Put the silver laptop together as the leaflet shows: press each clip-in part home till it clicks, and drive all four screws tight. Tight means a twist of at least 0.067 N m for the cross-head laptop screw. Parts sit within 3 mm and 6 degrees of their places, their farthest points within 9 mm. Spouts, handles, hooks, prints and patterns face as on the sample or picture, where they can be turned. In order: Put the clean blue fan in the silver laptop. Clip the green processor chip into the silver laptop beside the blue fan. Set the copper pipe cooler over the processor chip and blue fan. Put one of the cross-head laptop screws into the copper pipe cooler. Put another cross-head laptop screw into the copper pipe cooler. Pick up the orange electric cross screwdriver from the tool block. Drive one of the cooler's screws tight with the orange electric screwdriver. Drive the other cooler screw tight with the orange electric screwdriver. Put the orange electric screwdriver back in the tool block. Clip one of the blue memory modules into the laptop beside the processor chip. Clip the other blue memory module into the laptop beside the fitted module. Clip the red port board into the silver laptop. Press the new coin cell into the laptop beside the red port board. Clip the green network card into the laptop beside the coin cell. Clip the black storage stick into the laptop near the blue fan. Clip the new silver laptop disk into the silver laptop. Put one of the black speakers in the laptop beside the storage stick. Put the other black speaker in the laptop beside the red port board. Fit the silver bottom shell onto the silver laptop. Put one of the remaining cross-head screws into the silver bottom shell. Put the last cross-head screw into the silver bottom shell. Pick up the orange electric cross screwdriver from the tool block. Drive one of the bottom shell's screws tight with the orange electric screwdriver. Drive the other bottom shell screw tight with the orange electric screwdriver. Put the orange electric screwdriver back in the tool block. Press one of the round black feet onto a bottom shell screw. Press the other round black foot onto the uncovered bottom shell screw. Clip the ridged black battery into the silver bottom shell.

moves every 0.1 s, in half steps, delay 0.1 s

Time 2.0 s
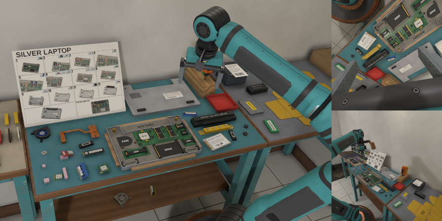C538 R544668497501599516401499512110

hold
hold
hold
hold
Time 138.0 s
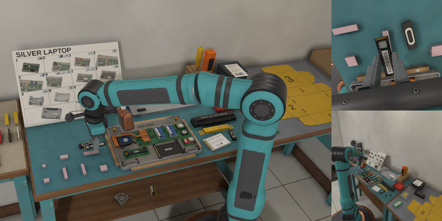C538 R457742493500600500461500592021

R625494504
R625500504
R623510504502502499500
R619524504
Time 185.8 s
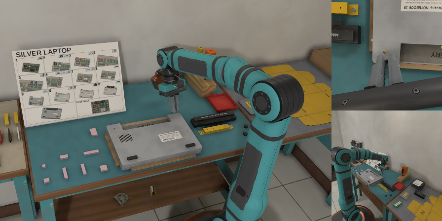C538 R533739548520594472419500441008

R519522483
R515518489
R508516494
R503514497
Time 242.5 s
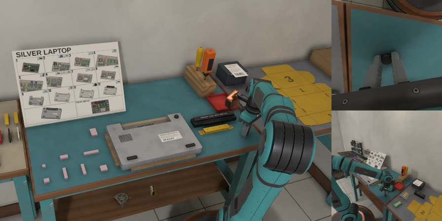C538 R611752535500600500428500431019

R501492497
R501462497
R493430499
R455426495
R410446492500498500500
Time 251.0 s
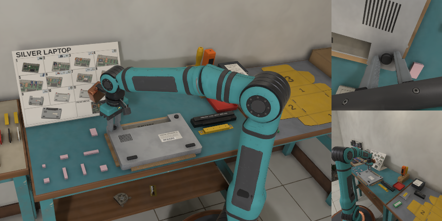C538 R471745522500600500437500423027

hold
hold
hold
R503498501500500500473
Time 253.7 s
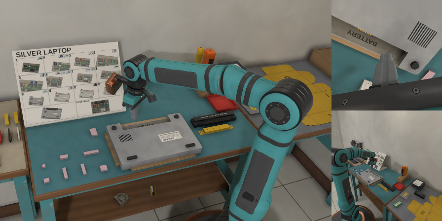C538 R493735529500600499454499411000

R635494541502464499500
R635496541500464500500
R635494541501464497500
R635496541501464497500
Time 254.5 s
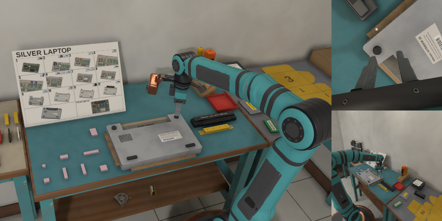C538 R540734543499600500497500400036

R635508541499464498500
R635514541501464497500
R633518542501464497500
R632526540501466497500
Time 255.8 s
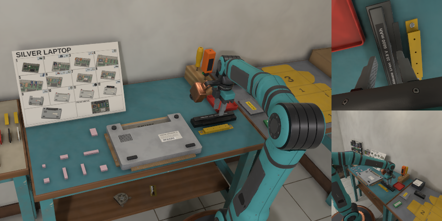C538 R582741556500600500535500406036

R471522488
R478530490
R491530495
R498524496
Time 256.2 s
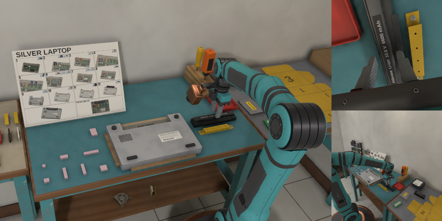C538 R578744555500600500535500406036

R499512498
hold
hold
R499498498500502500473
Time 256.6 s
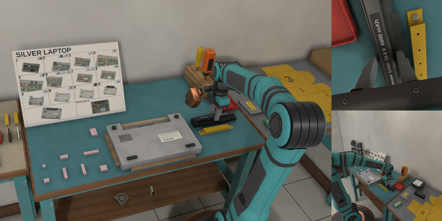C538 R578747554500600500535500406036

hold
hold
hold
R501492497
R502462499
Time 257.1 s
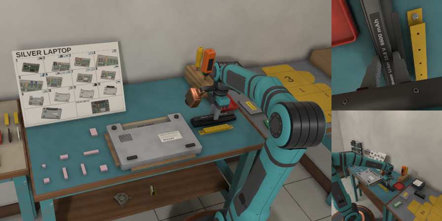C538 R577747554500600500535500406024

R494428496
R460416489
R419426478
R385446470500498500500
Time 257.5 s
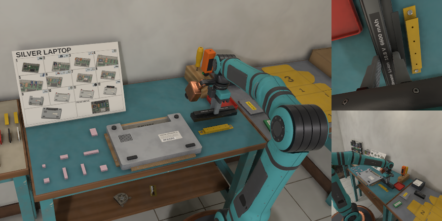C538 R575738554500600500534500406024

R373456467
R370464466
R370472464
R368478465
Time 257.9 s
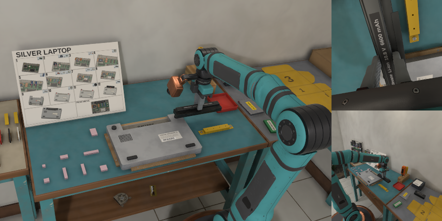C538 R551730548501600500535500406024

R368486465
R368494465
R368502465
R368512465499498503500
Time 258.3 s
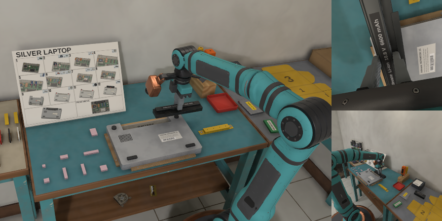C538 R532729543501600500535500406024

R370524464
R375540466
R385548468
R421538477
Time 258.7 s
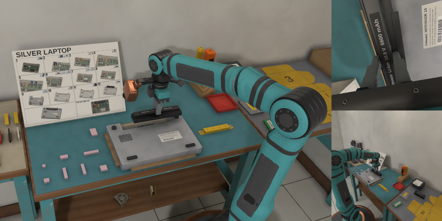C538 R510734538500600500536500407024

R458520487
hold
hold
hold
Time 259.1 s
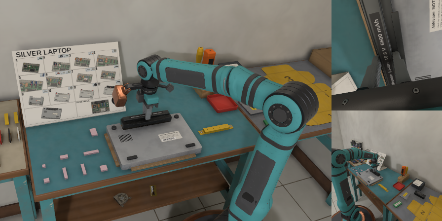C538 R502738536500600500536500407024

R498498501499500503500
R496500502498498505500
R496502502
R498504501
R503502501
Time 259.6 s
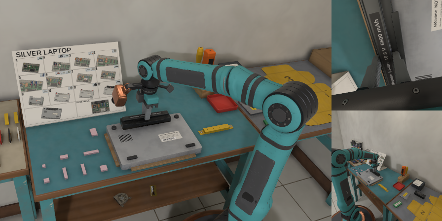C538 R502739536498600499536500407024

R504500500
R504498500
R504500500
R504502500
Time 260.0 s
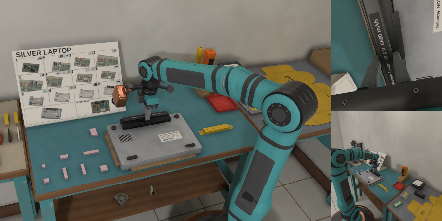C538 R502740536498600499536500407024

R504504500501500497500
R502508499
R499510498502500495500
R499510498
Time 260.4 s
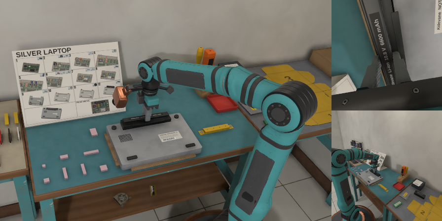C538 R502741536498600499536500407024

R498508496
hold
R498502496
hold
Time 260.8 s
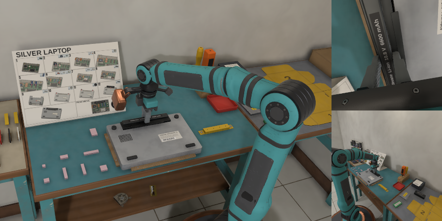C538 R502743536500600500536500407024

hold
R498500496
R500500496
hold
R502500495
hold
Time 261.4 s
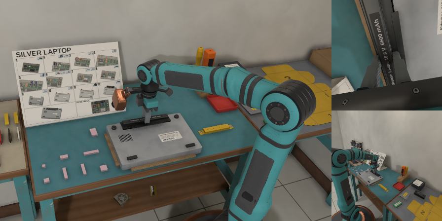C538 R502743536499600500536500407024

hold
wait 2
R501502497
R502504499
R502512499
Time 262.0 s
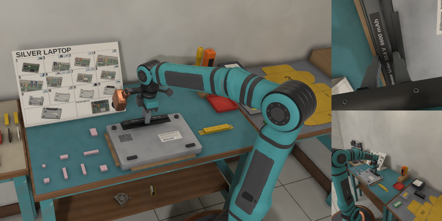C538 R502744536499600500536500407024

R500518500
R499522498
R500528500
hold
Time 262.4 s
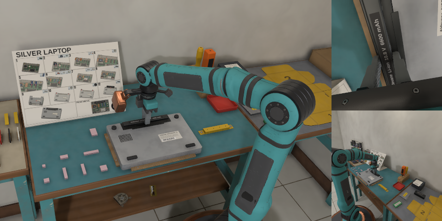C538 R503745536501600500536500407024

R500526500
R500510500
R500494500
R500490500
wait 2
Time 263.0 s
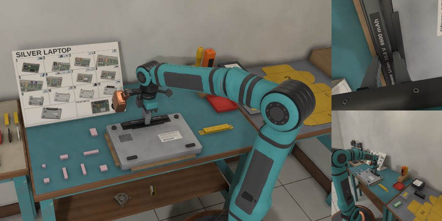C538 R503745536501600500536500407024

hold
R500492500
R500498500499500503510
R500500500
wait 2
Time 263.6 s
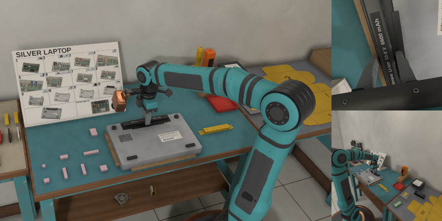C538 R502745536500600500536500407034

R502492499
R502460499
R502422499500500500540
R501390497500500500540
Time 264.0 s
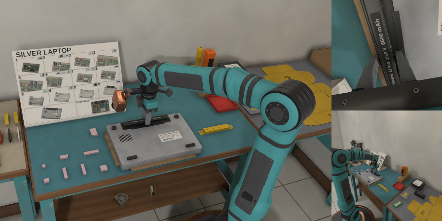C538 R502742536500600500536500407034

R501380497500500500538
R501378497
R502386499
R502418499
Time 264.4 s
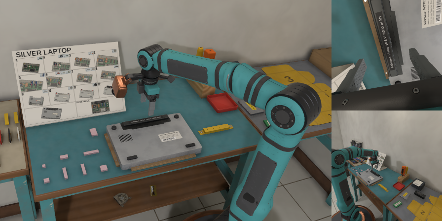C538 R502725536500600500536500407080

R502456499
hold
hold
hold
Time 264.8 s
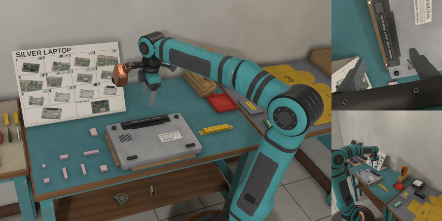C538 R502715536500600500536500407080

hold
hold
hold
hold
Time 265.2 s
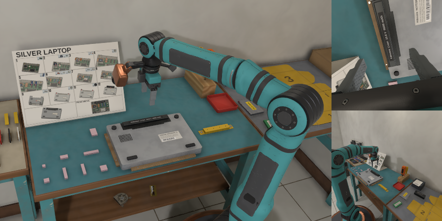C538 R502715536500600500536500407080

hold
hold
hold
hold
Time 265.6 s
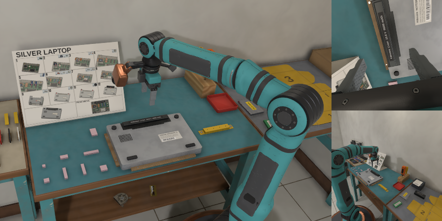C538 R502715536500600500536500407080

done
